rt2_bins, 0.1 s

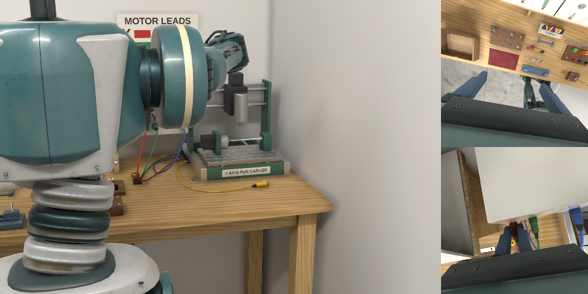R 650 -211 146, 45 0 -89, -1 -100 0, 15. L 427 392 408, 0 0 -100, 0 -100 0, 110. Base. Camera -813 -57 499, 93 -25 -28, -26 -97 1

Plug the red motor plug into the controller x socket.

0 131 128 128 128 128 128 255 128 128 128 128 128 128 0 128 128 128
